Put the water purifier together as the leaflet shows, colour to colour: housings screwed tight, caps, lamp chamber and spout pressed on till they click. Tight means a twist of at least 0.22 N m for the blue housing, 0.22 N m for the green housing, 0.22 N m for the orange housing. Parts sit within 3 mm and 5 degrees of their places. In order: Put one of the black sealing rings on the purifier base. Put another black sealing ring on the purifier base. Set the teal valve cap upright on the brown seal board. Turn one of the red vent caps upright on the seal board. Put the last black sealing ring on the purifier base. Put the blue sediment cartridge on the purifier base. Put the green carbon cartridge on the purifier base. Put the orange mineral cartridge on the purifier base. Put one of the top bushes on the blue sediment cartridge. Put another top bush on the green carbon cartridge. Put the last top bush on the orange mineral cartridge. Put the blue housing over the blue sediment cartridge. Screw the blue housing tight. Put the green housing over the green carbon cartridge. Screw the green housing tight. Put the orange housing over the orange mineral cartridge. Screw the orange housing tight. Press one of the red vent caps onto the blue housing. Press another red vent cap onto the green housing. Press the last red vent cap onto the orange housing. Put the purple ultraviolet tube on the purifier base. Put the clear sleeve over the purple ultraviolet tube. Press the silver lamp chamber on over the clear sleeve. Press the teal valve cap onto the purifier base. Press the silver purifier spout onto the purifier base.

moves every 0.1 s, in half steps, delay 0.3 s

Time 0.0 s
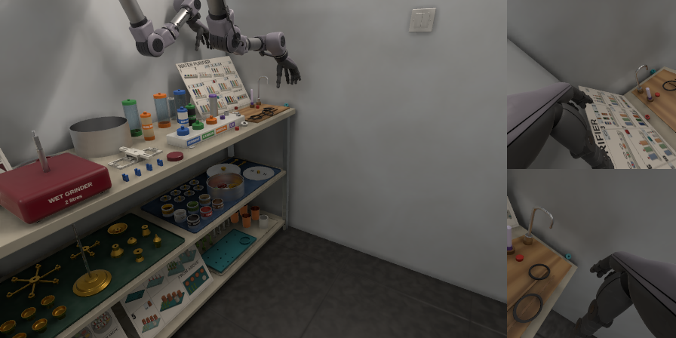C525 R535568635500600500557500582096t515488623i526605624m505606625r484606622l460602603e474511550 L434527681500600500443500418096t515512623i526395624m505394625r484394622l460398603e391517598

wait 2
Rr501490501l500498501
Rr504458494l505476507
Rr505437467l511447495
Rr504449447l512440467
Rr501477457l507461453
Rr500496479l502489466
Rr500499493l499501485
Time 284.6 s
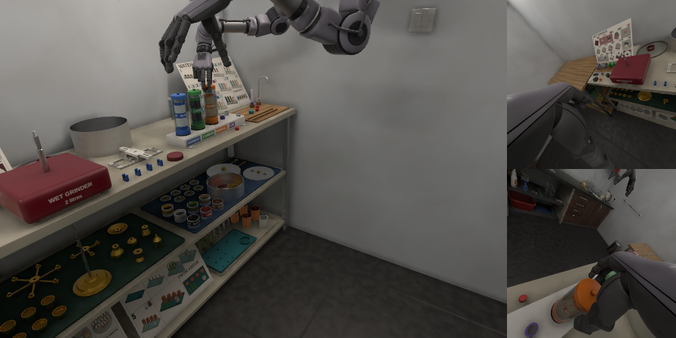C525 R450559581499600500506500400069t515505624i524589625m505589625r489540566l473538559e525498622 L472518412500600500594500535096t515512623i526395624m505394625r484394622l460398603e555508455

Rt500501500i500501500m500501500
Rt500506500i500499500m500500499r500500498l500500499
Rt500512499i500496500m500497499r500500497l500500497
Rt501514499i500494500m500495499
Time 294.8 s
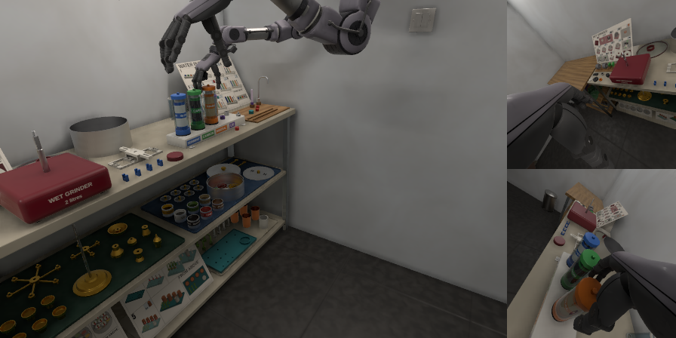C525 R450560581500600501425501434072t515503624i524590625m505590625r489540566l473538559e546503620 L472518412500600500594500535096t515512623i526395624m505394625r484394622l460398603e556508455

R498496496497400498500t500502500i500498500m500498500
R497496498497420498500t500506500i499494500m500493500
R498496499498448499500t500509500i499491500m500490500
R503498499499472497500t500511500i499489500m500489500
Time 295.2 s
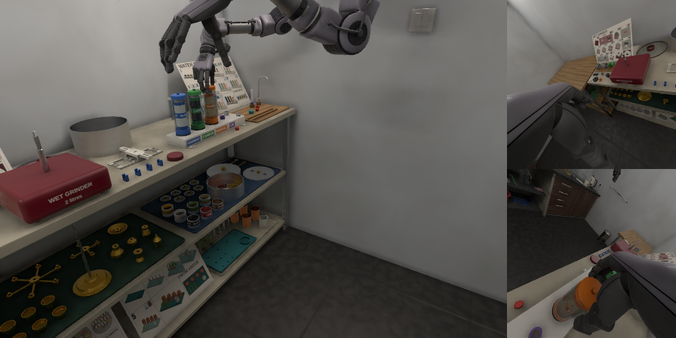C525 R450560582499600501490501401071t515503624i524590625m505590625r489540566l473538559e530498624 L472518412500600500594500535096t515512623i526395624m505394625r484394622l460398603e555508455

Rt500511500i499489500m500493500
Rt500501500i500499500m500499499
Rt500507500i500499500m500497499r500500499l500500498
R499500502500502500500t501513498i500496499m500494498r500500497
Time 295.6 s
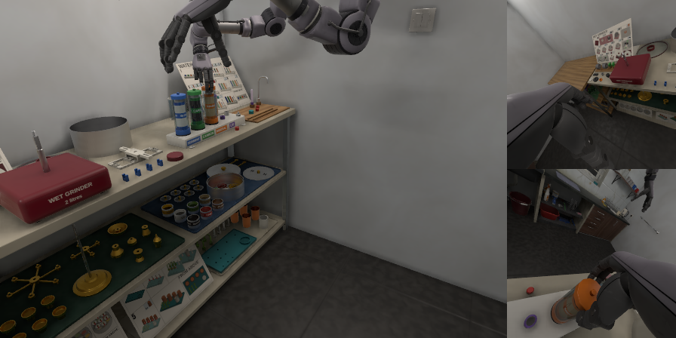C525 R450560581500600500523500403054t515512624i524581625m505580626r489540566l473538559e520500617 L472518412500600500594500535096t515512623i526395624m505394625r484394622l460398603e556508455

R500500500500516500500i500494500l500500497
R500500500500534500500t501514498i499492499m500490498r500500497
R500500500502564501500r500500497l500500498
R499502502502592501500l500500498
R501502503500606500500t501515499r500500497l500500498
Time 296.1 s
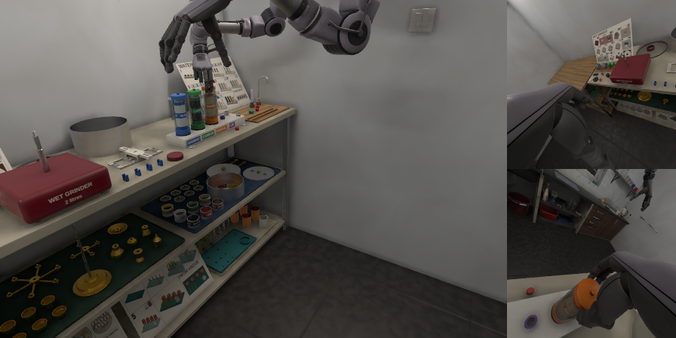C525 R450560581501600500518500402053t515513624i524581625m505581625r489540563l473538557e520500618 L472518412500600500594500535096t515512623i526395624m505394625r484394622l460398603e556508455

R501502503499608502500
R502502501501606503500r500501497l500501498
R502502501501606503500
R502502501502608501500
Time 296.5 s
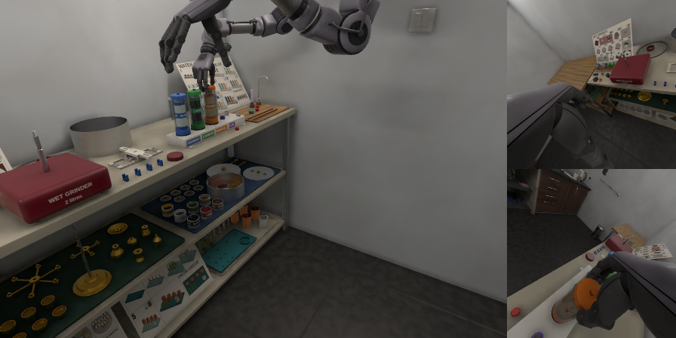C525 R450560581501600500460501408052t515513624i524581625m505580625r489540560l473538555e533498626 L472518412500600500594500535096t515512623i526395624m505394625r484394622l460398603e556508455

R502502501502610501500t500514498r500501499l500501498
R499502502502608501500
R501502503503608499500
R502502501503610499500
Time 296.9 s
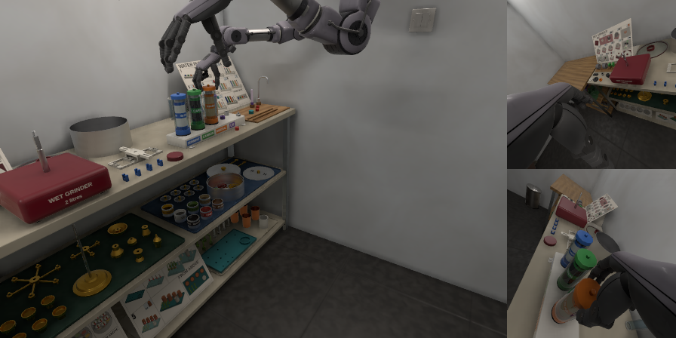C525 R450560581501600499408500461052t516513625i524581625m505580625r488541557l473539553e549506616 L472518412500600500594500535096t515512623i526395624m505394625r484394622l460398603e556508455

R502502501503608499500
R502502501503606499500
R502502501503608499500
R502502501503610499500
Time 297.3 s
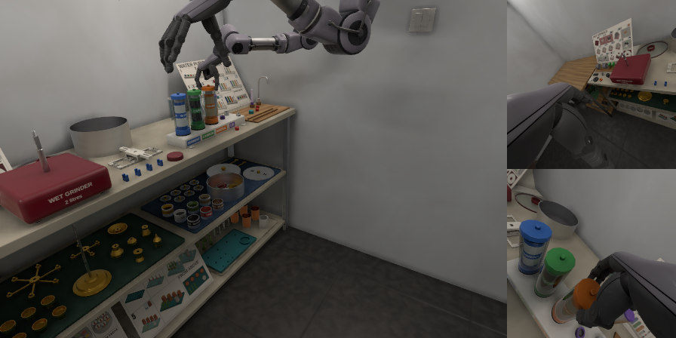C525 R450560581500600498407501537052t516513624i524580625m505580625r488542556l472540551e552514592 L472518412500600500594500535096t515512623i526395624m505394625r484394622l460398603e556508455

R502502501501608498500
R502502501501608498500
R502502501501602498500t499512499i500495500m500494499r500501499
R502500501501568498500t500504500i500498500m500498500r500501500
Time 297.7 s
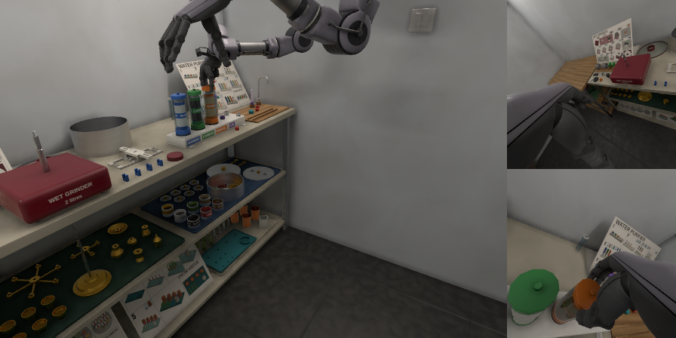C525 R450560581499600499459501591052t516512624i523580625m505579625r488542556l472540551e541515575 L472518412500600500594500535096t515512623i526395624m505394625r484394622l460398603e556508455

Rt501500500i500501500m500501500r500499500
R503502499499492497500t501500500r500499501
R500502500501468498500t501500500i500502500m500501500
R500502500500436500500t500499500m500501500
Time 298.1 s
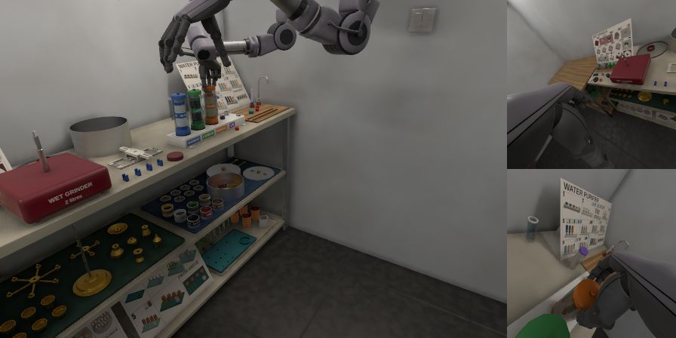C525 R450560581499600500525500597053t514512624i523580625m505580625r488543556l472540551e525512569 L472518412500600500594500535096t515512623i526395624m505394625r484394622l460398603e556508455

R500500500499410502500t500497500i500503500m500503500
R502500501500398500500t499494500i501506500m500508500r500499502l500499502
R500500500500394500500t499493500i501508500m500509500r500499505l500499504
R500498500499396502500t499496500r500498506l501498505
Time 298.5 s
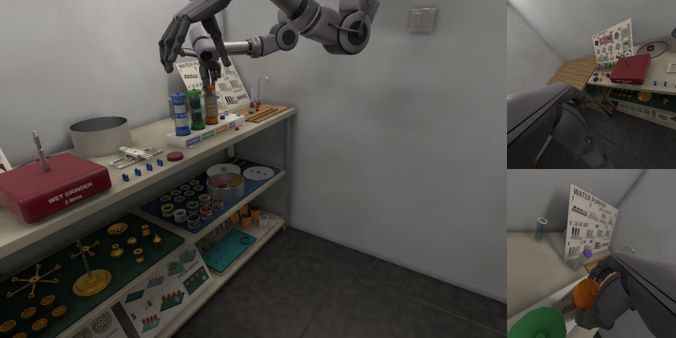C525 R450560581500600500504500600056t516510624i524582625m505581625r488542557l472540551e530513570 L472518412500600500594500535096t515512623i526395624m505394625r484394622l460398603e556508455

R499498502498394503500r500499506l500499505
R499498502499394502500r500500504l500499504
R500498500499396502500r500500503l500500503
R498498499498394503500
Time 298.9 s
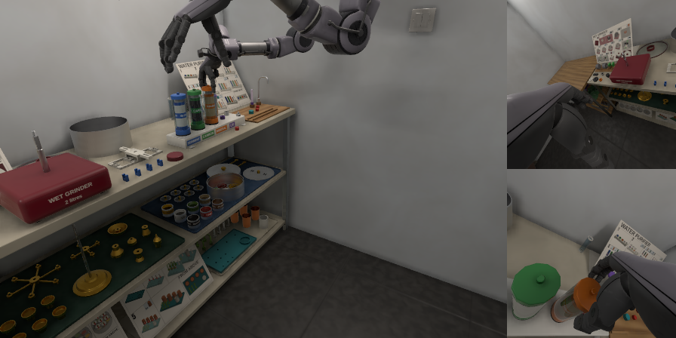C525 R450561581501600500436501577071t515504624i524589625m505590625r489540561l473538555e546516579 L472518412500600500594500535096t515512623i526395624m505394625r484394622l460398603e555508455

R500498500496396502500
R500496500497396501500
R498496499497396501500
R498496499497396501500
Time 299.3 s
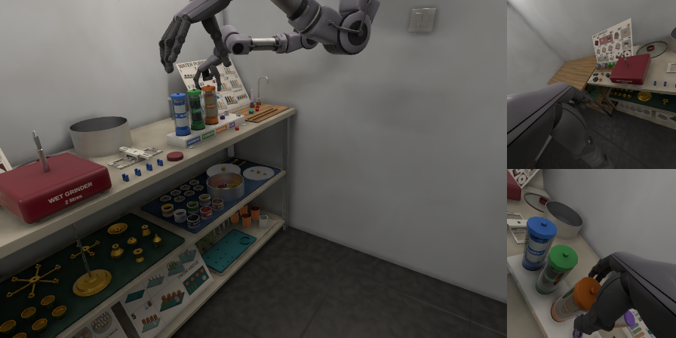C525 R450561581501600501401501512072t515503624i524590625m505590625r489540566l473538559e553512598 L472518412500600500594500535096t515512623i526395624m505394625r484394622l460398603e555508455

R497496501497396501500
R497496501497398501500
R498496499497396498500
R499496497497396498500m500501500
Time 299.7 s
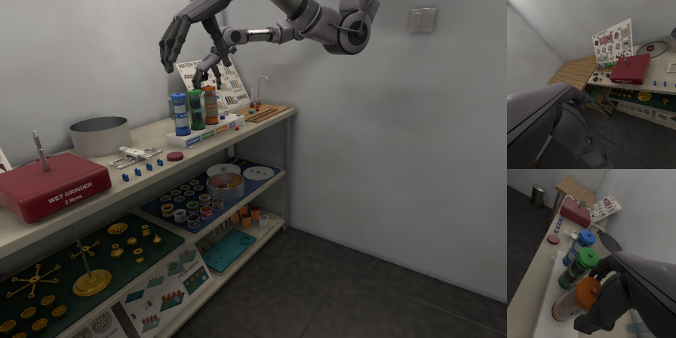C525 R450561581501600501419501441072t515503624i524590625m505590625r489540566l473538559e546503620 L472518412500600500594500535096t515512623i526395624m505394625r484394622l460398603e556508455

R498496496496400499500t500502500i500497500m500498500
R498496496497420501500t500505500i499494500m500494500
R499496497498448499500t500508500i499491500m500490500
R501500498499474497500t500510500i499490500m500489500
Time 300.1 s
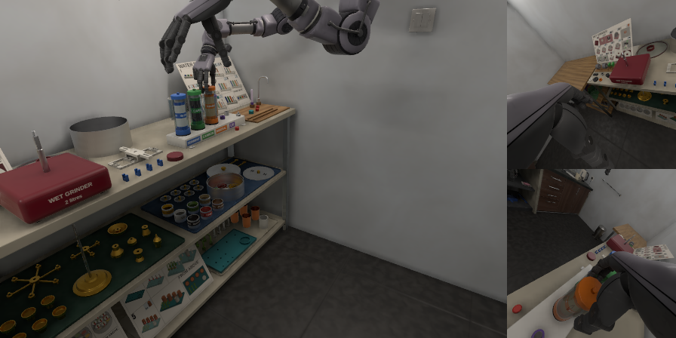C525 R450561582500600501480501402071t515503624i524590625m505589625r489540566l473538559e529498624 L472518412500600500594500535096t515512623i526395624m505394625r484394622l460398603e555508455

Rt500511500i499489500m500489500
Rt500505500i500495500m500501500
Rt500503500i500499500m500498499
R499500502502502501500t501509499i500497499m500495498r500500497l500500498
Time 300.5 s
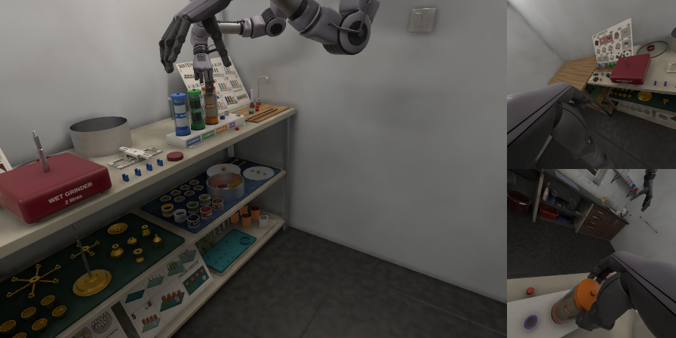C525 R450560581500600500522500402055t515511624i524581625m505581625r489540566l473538559e520500617 L472518412500600500594500535096t515512623i526395624m505394625r484394622l460398603e556508455

R499500502502516501500t501514498i500493499m500492498
R499500502500534500500r500500497l500500497
R499500502500564500500t501514498i499491499m500491498r500500497
R499500502500590500500l500500498
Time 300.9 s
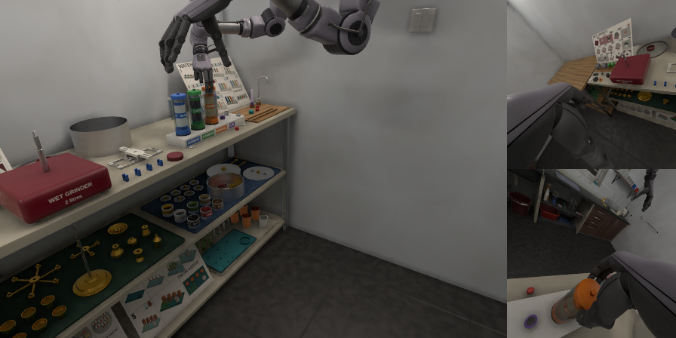C525 R450560581500600500521500402053t515512624i524580625m505580625r489540564l473538558e520500617 L472518412500600500594500535096t515512623i526395624m505394625r484394622l460398603e556508455

R501500503500606500500r500500497l500500498
R501500503502608501500m500491499r500500497l500500498
R501502503501606503500
R502502501501610503500t500513499r500501498l500501498
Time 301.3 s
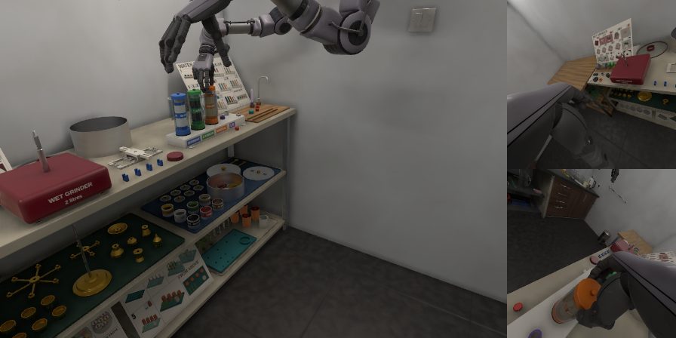C525 R450560581501600500470501405051t515513624i524580625m505580625r489540561l473538556e529498624 L472518412500600500594500535096t515512623i526395624m505394625r484394622l460398603e556508455

R501500503502608501500
R502502501502610501500
R501502503502606501500r500501499l500501498
R502502501503610499500
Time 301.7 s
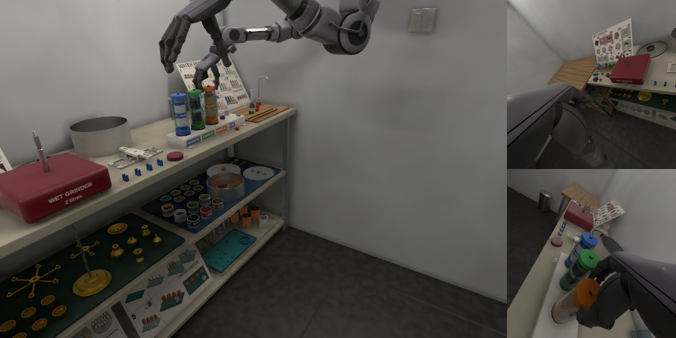C525 R450560581501600499412500453051t516513624i523580625m505580625r488541558l473538553e546503620 L472518412500600500594500535096t515512623i526395624m505394625r484394622l460398603e556508455

R502502501503608499500
R502502501503602499500t499514498r500501499l500501499
R502500501503568499500
hold
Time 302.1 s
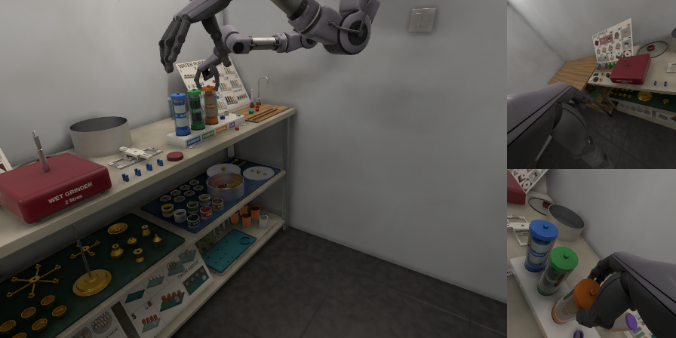C525 R450560581500600499404501527051t515513625i523580625m505579625r488542557l472539551e553513597 L472518412500600500594500535096t515512623i526395624m505394625r484394622l460398603e556508455

hold
hold
R503502502501516498500
R503502502501532498500
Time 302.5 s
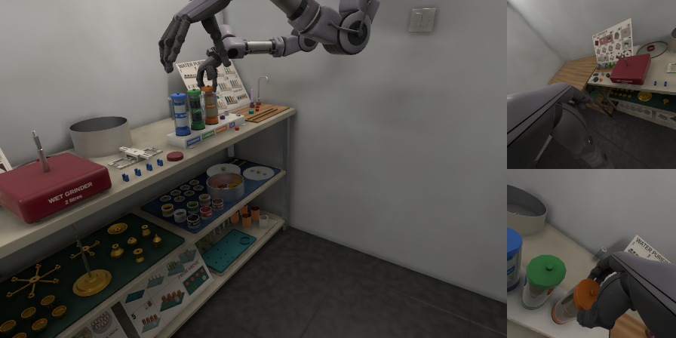C525 R450560581500600499422500563051t514513624i523579625m505579625r488543556l472540550e550515583 L472518412500600500594500535096t515512623i526395624m505394625r484394622l460398603e556508455

R502500501500540500500
R503500502500540500500
R503502502501538498500
R502502501501538498500
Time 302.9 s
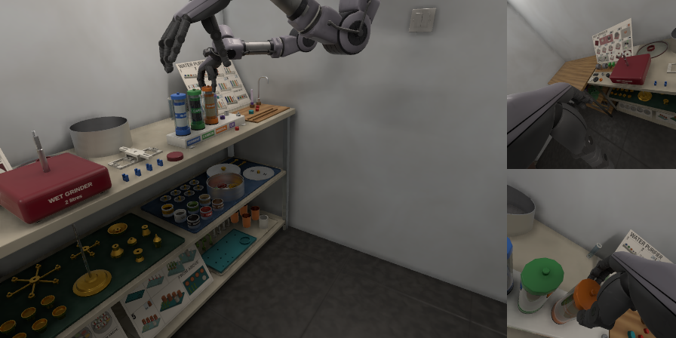C525 R450560581500600500432500573051t515513624i523579625m505579625r488543556l472540550e548515581 L472518412500600500594500535096t515512623i526395624m505394625r484394622l460398603e556508455

R503500502501540498500
R503500502501540498500t504515498
R504500501501530498500
R502500501500494500500t507515499i500493500
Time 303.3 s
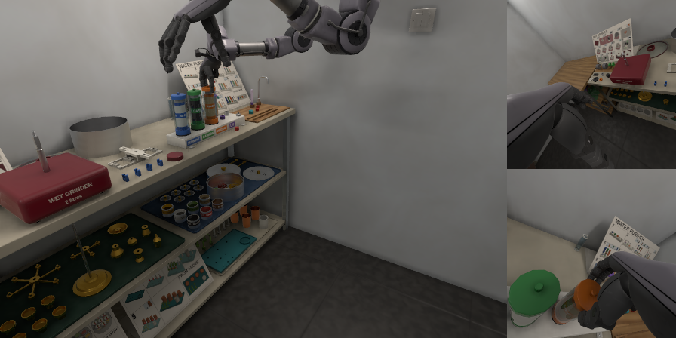C525 R449560581499600500455500589051t512512624i523579625m505579625r488543556l472540550e543515575 L472518412500600500594500535096t515512623i526395624m505394625r484394622l460398603e556508455

hold
hold
hold
hold
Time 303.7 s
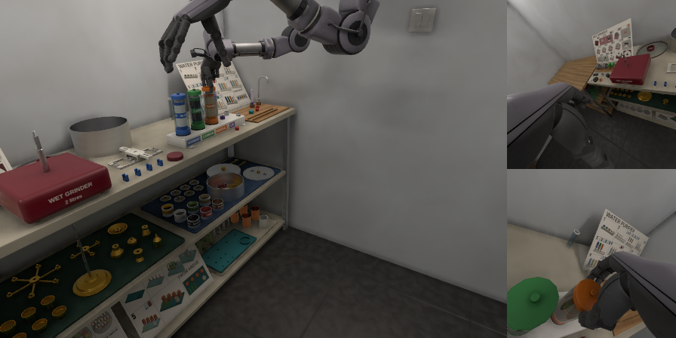C525 R450560582499600500462499593051t513512624i523579625m505578625r488543556l472540550e539515573 L472518412500600500594500535096t515512623i526395624m505394625r484394622l460398603e556508455

R498500499500512500500
R498500499500522500500
R498500499500518500500
Rt508516498
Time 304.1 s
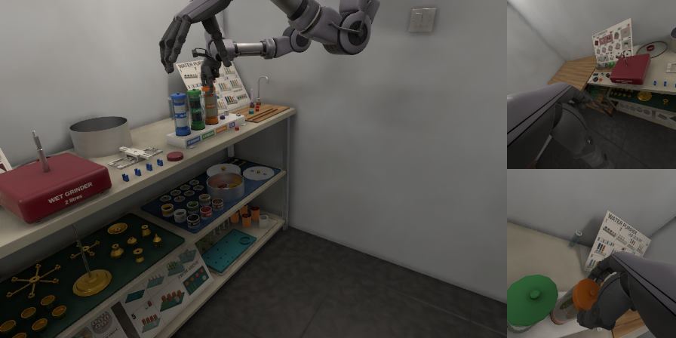C525 R450560582499600500462499593052t514512624i523579625m505578625r488543556l472540550e540515574 L472518412500600500594500535096t515512623i526395624m505394625r484394622l460398603e556508455

hold
hold
R498500499
Rt507512499i499495499m500495498
Rt502504500i500498500m500498500
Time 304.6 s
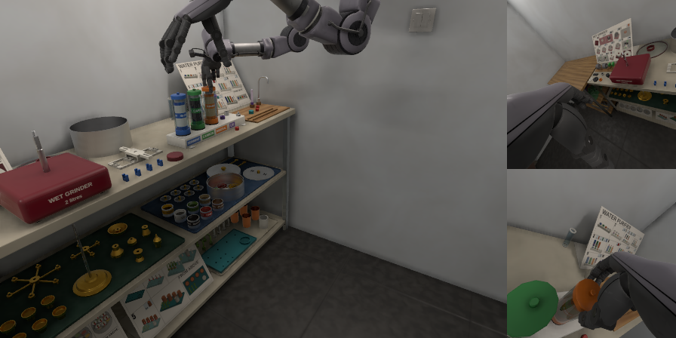C525 R450560581499600501471499596051t512512624i523579626m505578625r488543556l472540550e538515573 L472518412500600500594500535096t515512623i526395624m505394625r484394622l460398603e556508455

Rt500499500i500501500m500501500
hold
Rt501499500i500501500m500501500
Rt501499500i500501500
Rt501497500i500503500m500503500
Rt501494500i501507500m500508500r500499503l500499503
Rt502493500i501509500m500510500r500499505l500499504
Rt502496500i501506500m500507500r500499505l500499504
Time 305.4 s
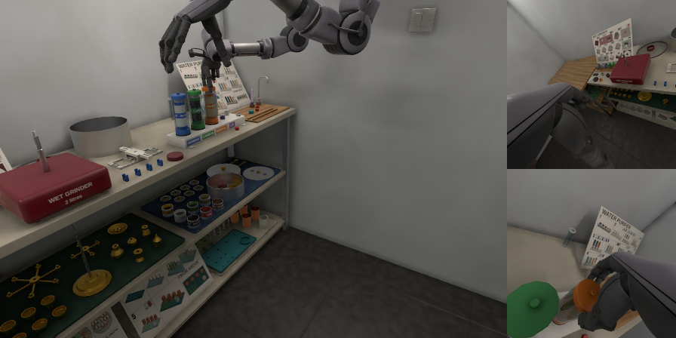C525 R450560581499600500471499596056t511510624i524581626m505581626r488543556l472540550e538515572 L472518412500600500594500535096t515512623i526395624m505394625r484394622l460398603e556508455

Rm500502500r500499506l500499505
Rt502500501r500499505l500499504
R500498500r500499504l500499504
R502482501500492500500t501500500
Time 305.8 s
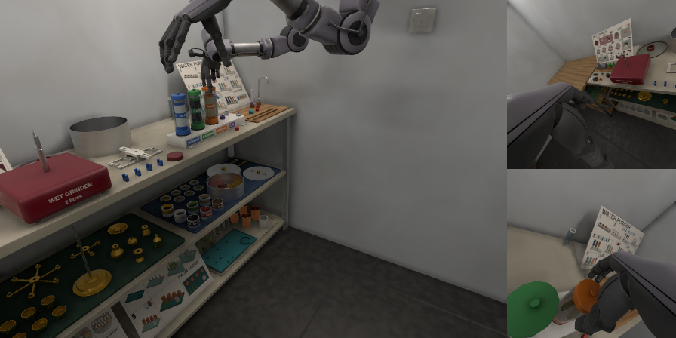C525 R450560581499600500472499596071t513504624i524589626m505590626r488541561l473539555e538515572 L472518412500600500594500535096t515512623i526395624m505394625r484394622l460398603e556508455

R507466504500484500500
R519466515500468500500
R531476525500454500500t500501500i500499500m500498500
R544488534500444500500t500504500i500496500m500495500
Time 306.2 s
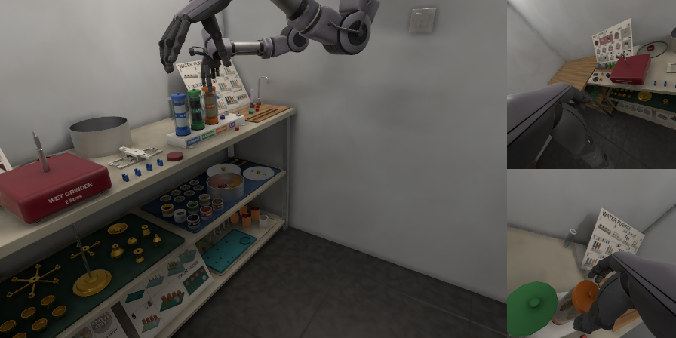C525 R450558581499600500468499595071t515504625i524589626m505590626r489540566l473538559e538515573 L472518412500600500594500535096t515512623i526395624m505394625r484394622l460398603e556508455

R551496539500436500500t500508500i499492500m500492500
R554506538500434500500t500510500i499490500m500490500
R553516533500434500500t500511500i499489500m500489500
R548532522498434499500t500511500i499489500m500489500
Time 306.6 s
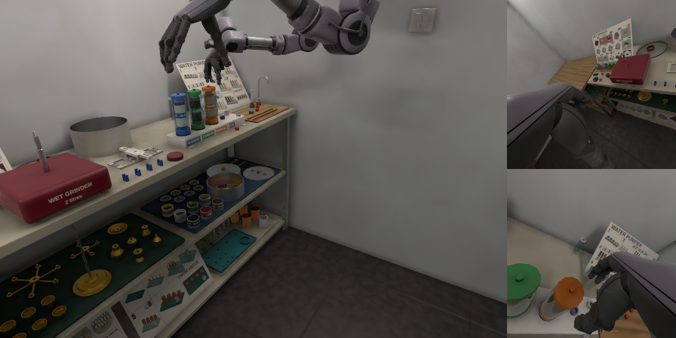C525 R457553587499600500438499579066t515506624i524587626m505587626r489540566l473538559e550515582 L472518412500600500594500535096t515512623i526395624m505394625r484394622l460398603e556508455

R542546513498432499500t500509500i500495500m500494500
R534556503497432501500t500503500i500496500m500496500
R526560493497434501500t500503500
R520564487497434501500i500496499m500497499
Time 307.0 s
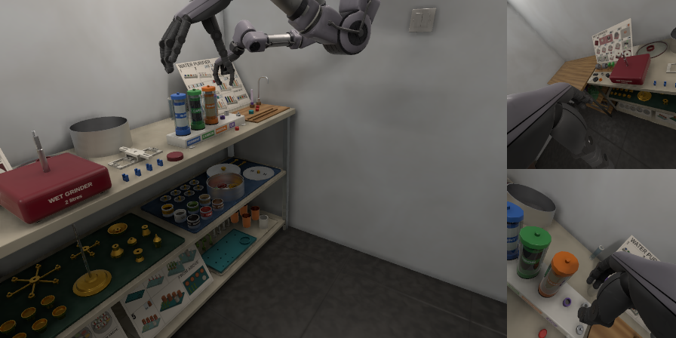C525 R467558593500600501409500540039t515519624i523573626m505573626r489540566l473538559e567509603 L472518412500600500594500535096t515512623i526395624m505394625r484394622l460398603e556508455

R515564484500434500500t500501500i500499500m500500499
R515566484500434500500t500501500
R514564483498434499500m500501500
R511564483498434499500
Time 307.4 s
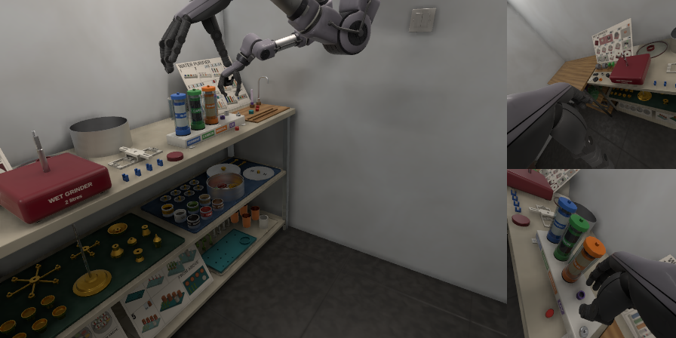C525 R473570591500600500400500493032t515522624i523570625m505570625r489540566l473538559e573502615 L472518412500600500594500535096t515512623i526395624m505394625r484394622l460398603e556508455

R508564484498434499500
R510560485498438499500
R509554487498444499500
R507546490498456499500
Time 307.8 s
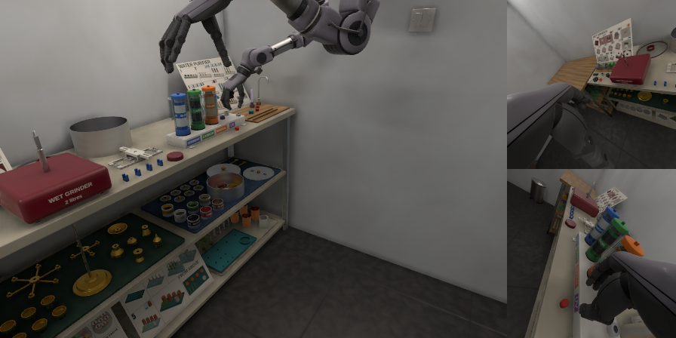C525 R476584587500600501415500448033t515523624i523571626m505571625r489540566l473538559e569502617 L472518412500600500594500535096t515512623i526395624m505394625r484394622l460398603e555508455

R504536491498468499500
R502522494498484499500
R499508497498494499500
hold
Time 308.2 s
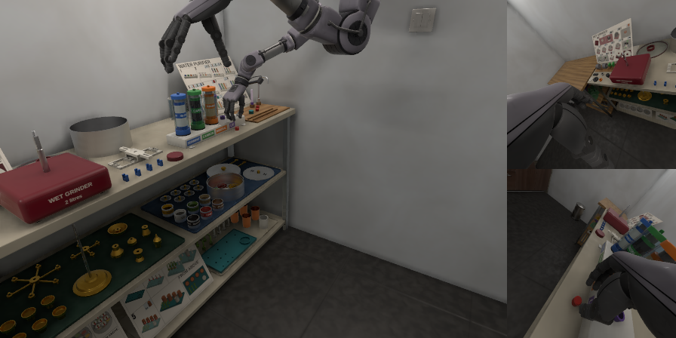C525 R477594585500600500439500421033t515523624i523571626m505571625r489540566l473538559e560504617 L472518412500600500594500535096t515512623i526395624m505394625r484394622l460398603e555508455

hold
R501518503501500498500
R501536503
R502540501
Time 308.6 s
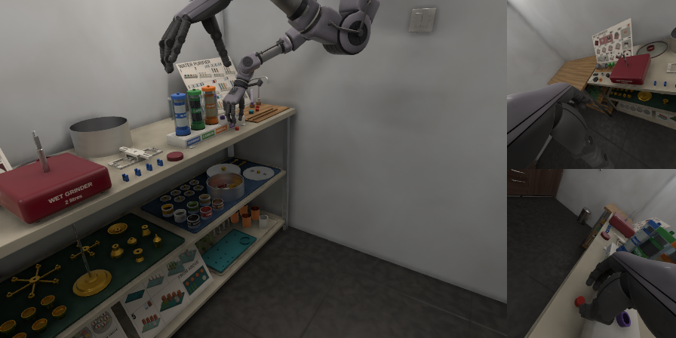C525 R478596584500600500443500418033t515523624i523571626m505571625r489540566l473538559e557505616 L472518412500600500594500535096t515512623i526395624m505394625r484394622l460398603e556508455

R502532501t500502500i500497500m500499500
R501522503t500505500i500495500m500496500
R500514500t500505500
R498506499m500496500
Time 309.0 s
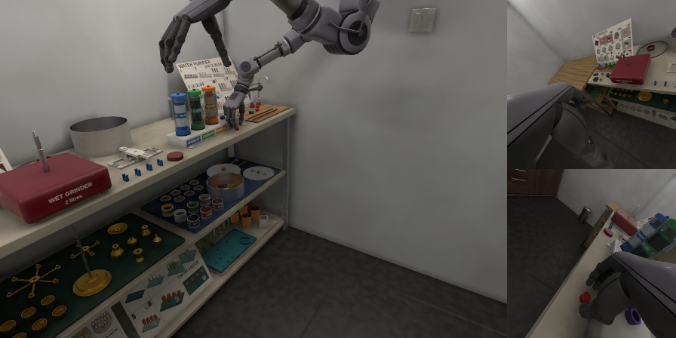C525 R478602585501600500443501418033t515523624i523571626m505571625r489540566l473538559e555507613 L472518412500600500594500535096t515512623i526395624m505394625r484394622l460398603e556508455

Rt500504499i500497499m500499500
Rt500508498i500494499m500497499r500500497l500500498
Rt501511497i499493498m500495498
Rt501510498r500500497l500500497
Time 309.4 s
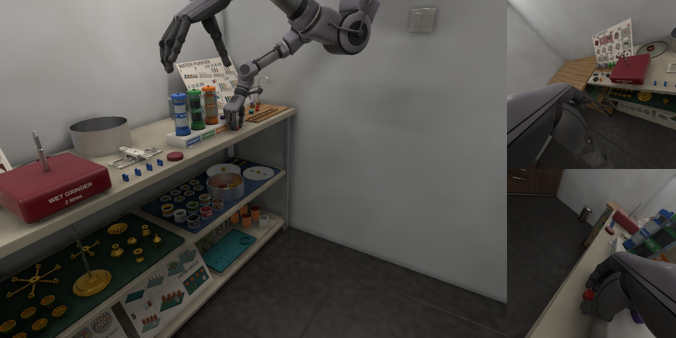C525 R478605585501600500443500418023t515528624i522566626m505567625r489540566l473538559e553508612 L472518412500600500594500535096t515512623i526395624m505394625r484394622l460398603e556508455

Rt501508498i500495499m500496499r500500497
Ri500494499l500500498
Rr500500497l500500498
R500494500t500508498i499493498m500496499r500501497l500500498
